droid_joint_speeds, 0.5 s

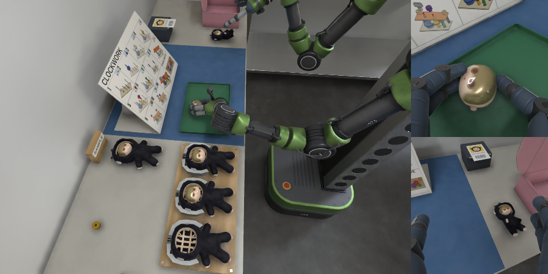R joints 18 13 139 38 -100 88, 571 -315 219, 77 -29 -57, -27 -96 13, 126, tips 0 -75 146, 12 74 147, -12 74 147. L joints -1 16 93 58 -89 35, 676 56 24, 73 -46 -51, -61 -78 -16, 37, tips 0 28 145, 12 -24 146, -12 -30 147. Torso joints 489. Camera 544 691 775, 9 -53 -84, -99 -14 -1

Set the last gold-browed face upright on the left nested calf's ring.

[0.00, 0.00, 0.00, 0.00, 0.00, 0.00, 0.00, 0.000, 0.000, 0.000, 0.000, 0.000, 0.000, 0.000, 0.000, 0.000, 0.00, 0.04, 0.12, 0.00, -0.08, 0.13, 0.82, 0.000, 0.004, 0.001, 0.000, -0.002, 0.001, 0.000, -0.002, 0.002, 0.000]
